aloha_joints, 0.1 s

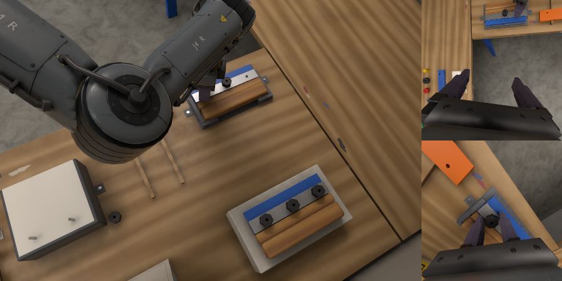R joints 44 51 -67 93 -76 -27 152, 422 -313 910, 0 0 -100, 50 87 0, 35. L joints 81 23 -86 90 -66 -6 -129, 529 -16 1107, 13 -40 -91, -96 18 -21, 94. Torso joints 579. Base. Camera 225 -660 1552, 21 30 -93, 89 -46 5
[1.407, 0.396, -1.503, 1.568, -1.147, -0.099, -2.257, 1.00, 0.772, 0.899, -1.164, 1.623, -1.327, -0.475, 2.660, 0.37, 0.579, 0.000, 0.000, 0.000]

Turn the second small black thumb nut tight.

[1.407, 0.396, -1.503, 1.568, -1.147, -0.099, -2.257, 1.00, 0.777, 0.900, -1.171, 1.624, -1.324, -0.472, 2.604, 0.44, 0.579, 0.000, 0.000, 0.000]
